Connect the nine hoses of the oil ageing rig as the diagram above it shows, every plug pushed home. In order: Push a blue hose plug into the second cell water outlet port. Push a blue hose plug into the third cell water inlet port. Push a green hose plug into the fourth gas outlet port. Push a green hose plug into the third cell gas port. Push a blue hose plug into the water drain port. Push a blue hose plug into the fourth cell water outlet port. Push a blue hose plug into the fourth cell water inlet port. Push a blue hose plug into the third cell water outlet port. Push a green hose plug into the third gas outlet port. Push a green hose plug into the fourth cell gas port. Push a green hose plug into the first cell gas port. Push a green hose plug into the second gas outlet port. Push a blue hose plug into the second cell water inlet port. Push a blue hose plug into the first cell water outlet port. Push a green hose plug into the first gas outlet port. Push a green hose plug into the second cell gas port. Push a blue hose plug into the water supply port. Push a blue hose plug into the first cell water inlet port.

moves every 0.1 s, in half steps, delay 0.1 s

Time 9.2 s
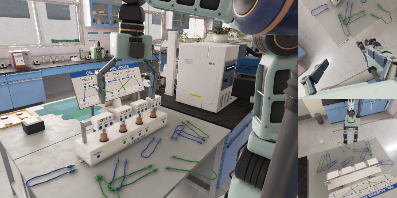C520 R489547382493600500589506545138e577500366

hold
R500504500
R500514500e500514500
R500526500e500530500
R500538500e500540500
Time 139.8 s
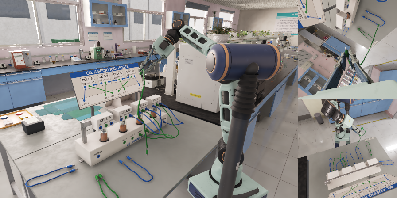C520 R498548485436569466576562480012e585538444

R542594542522484499500
R525598545530478493500
R511598542536474489500
R489600537541474487500
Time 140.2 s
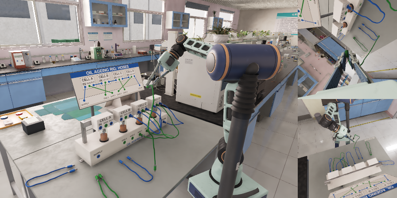C520 R506569494440574469577563501012e592537442

R469596527543476487500
R450592514546476489500
R437588503547476487500
R429582492550476486500
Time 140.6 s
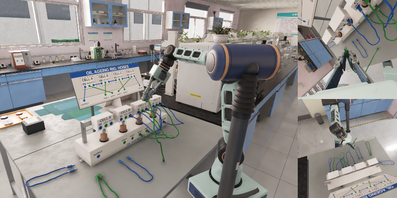C520 R498590499452587485579550535012e588537442

R421576483550476486500
R418570475549476487500
R415566470547476487500
R413562463539478486500
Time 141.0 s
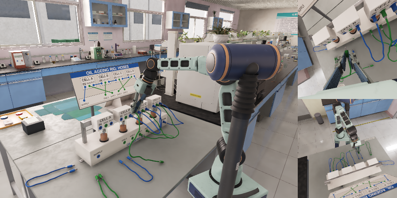C520 R482606496463592510574523563012e582538441

R413560459528482487500e426518482
R419556459515488488500e416526481
R424550463504494489500
R436540476500500489500
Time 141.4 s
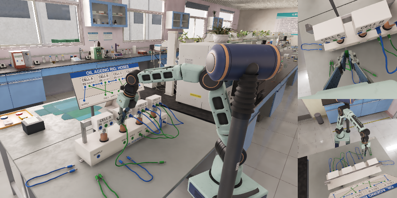C520 R464619487471593523567503574012e566542437

R446530485498500493500
R460518499499500497500
R477508511
R490502509500500500500
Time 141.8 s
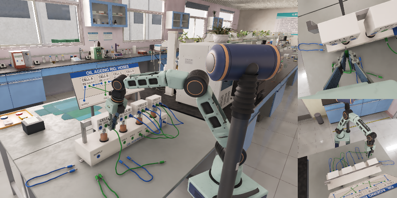C520 R453625486476595522568500574012e550550437

R497500503
hold
hold
hold
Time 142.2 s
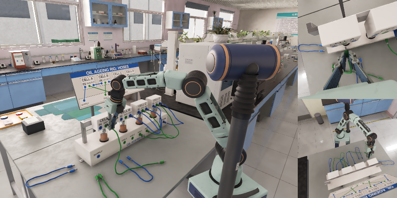C520 R452625486476595522567500574012e550550438

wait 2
R497500501
R492498504498498499500
R488500509
R487500512
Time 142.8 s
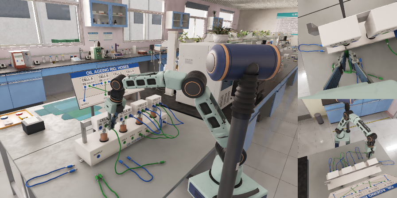C520 R452625487476595522567500574012e549551438

R485500514501500503500
R483500517503500503500
R479498522505500504500
R477498528504500506500
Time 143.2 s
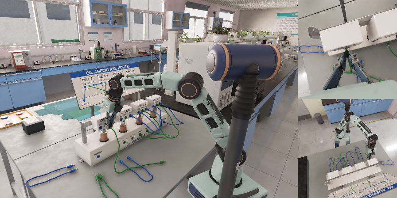C520 R449625489476595522567500574012e546553440

R477496530
R477496530506500506500
hold
hold
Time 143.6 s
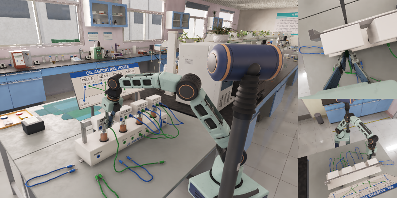C520 R447625490476595522567500575012e544554441

hold
R481496525
R492498512504500506500
R502498501501500503500
R505498498
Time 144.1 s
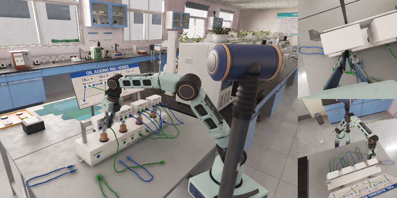C520 R447625490476595522567500575012e545553441

hold
hold
R502498501500500500511
hold
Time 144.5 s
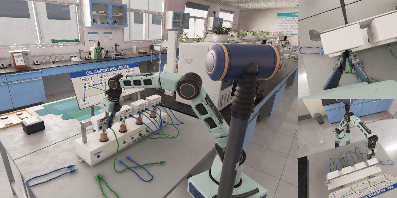C520 R447625490475594522567500575012e546553440

R499500502
hold
hold
hold
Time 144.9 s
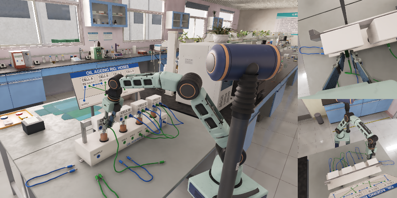C520 R447625491475594522566500575024e545553440

R503478497497500501500
R508458494495500502500
R525456494492500504500
R543470492490500505500
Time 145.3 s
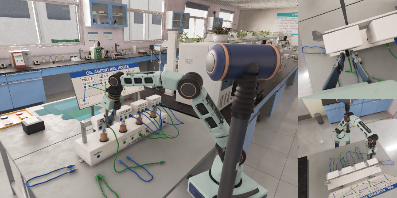C520 R449620490474594520566503575024e549551441

R567490490487508506500
R587504488483518507506
R589514489482536504500
R581518492483554500500
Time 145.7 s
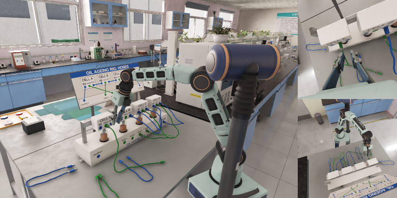C520 R462618488470595513571513570025e561544440

R571522491487562495500
R567524492488566492500
R567528492489568488500
R567530492492566487500
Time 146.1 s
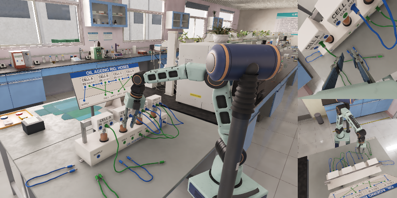C520 R478622486477596514594517531030e572540438

R565530491497566484500
R565532491500566483500
R562536488500566481500
R562538488503566480500e474508484
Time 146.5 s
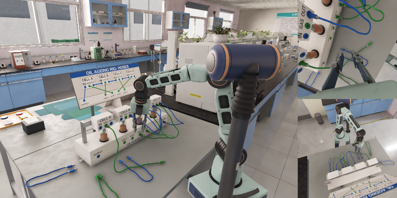C520 R493629484496598518598507481030e573540436

R559540489507566479500
R556542486509566480500
R553544487511564481500
R551546486513564481500
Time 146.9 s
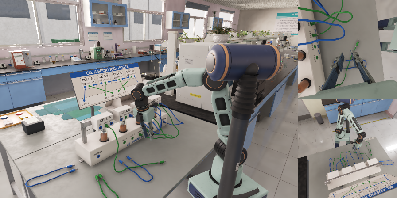C520 R506638481519596519577497437030e567542433

R546548484512560483500
R542552483511552487500
R534552487512538491500
R527550488511522493500
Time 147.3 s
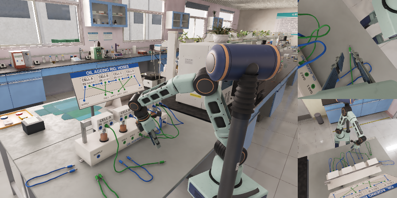C520 R516648478539591514542496409030e558546431

R517540493506510496500
R508528496
R503514499
hold
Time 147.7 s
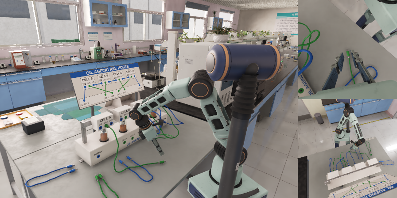C520 R520657477543589514532500405030e554548429

hold
hold
R499520502
R498542506500502500500
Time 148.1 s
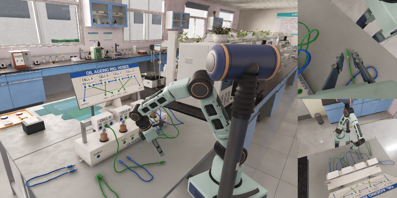C520 R520658476543589514532500405030e554548429

R500556506
R502558507502502501500
R505550504
R503540503499500502500
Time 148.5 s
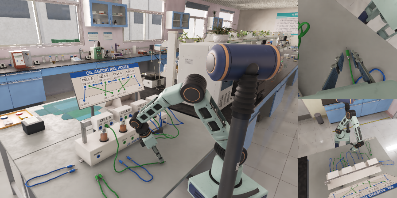C520 R520670478544589514531500405030e547552429

R504528501
R504518501
R502510501
R502506501500500500490
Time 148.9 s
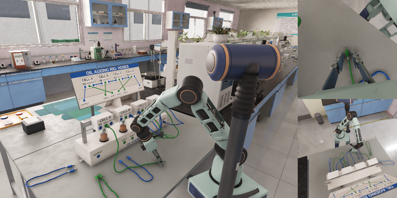C520 R521675478543589514531500405030e544554429

R500506500500500500490
R500506500500500500490
R501506498500500500477
hold
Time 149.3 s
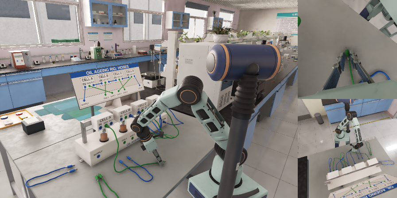C520 R521675478543589514531500405019e544554429

hold
hold
hold
hold
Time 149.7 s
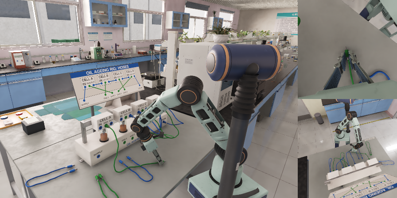C520 R521675478543589514531500405012e544554429

hold
R498484499498498499500
R491462501498494499500
R485452507494480498500
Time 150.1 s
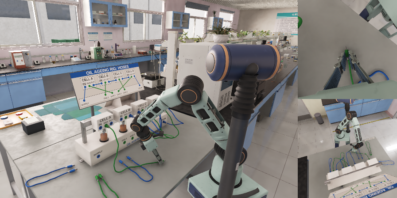C520 R521673478543589514532499405012e544554429

R480456516489464494500
R477464524484452490500
R475470529483444488500
R474474531484438486500e492504506
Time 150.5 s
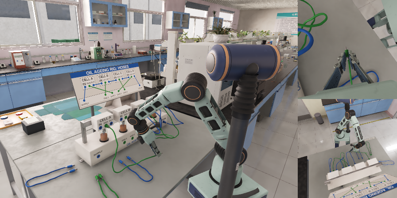C520 R516664482542589518557489419012e548551431

R474476533486438485500
R473480535489438483500
R472484537490438481500
R470486538492436480500
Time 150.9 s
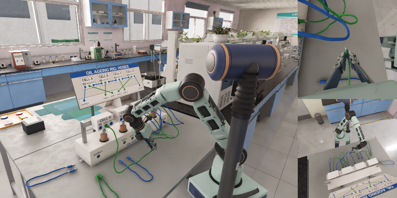C520 R510659489542586529585473455012e546552433

R470490538495438479500
R468494537497438478500
R468500537499438478500
R470506538503436480500
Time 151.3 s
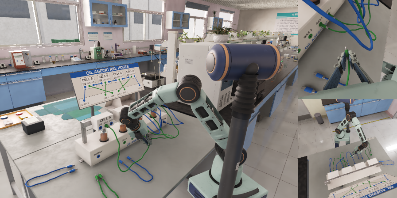C520 R503657498539580545590457499012e544554434

R470512538505436480500
R468516536507436479500
R469522534508440482500
R472526531510442484500
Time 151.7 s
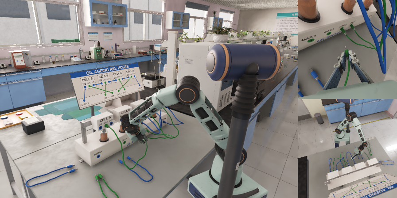C520 R497660506525573564573443537012e543555433

R473526529511448487500
R471524528510462491500
R469524527506474496500
R474518525503486499500
